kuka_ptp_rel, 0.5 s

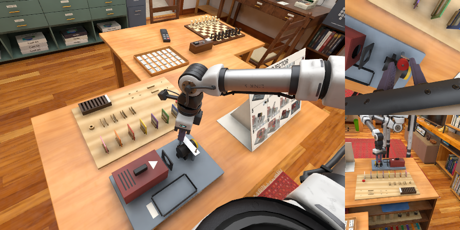R joints 80 110 -104 129 -82 67 168, 594 -119 99, 0 0 -100, 84 -55 0, 32. Torso joints 665. Base. Camera 289 61 578, 61 -27 -75, -31 -95 9

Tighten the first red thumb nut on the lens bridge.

PTP_REL {A1 0.78, A2 -2.84, A3 1.71, A4 -0.01, A5 -1.42, A6 2.83, A7 -46.75}
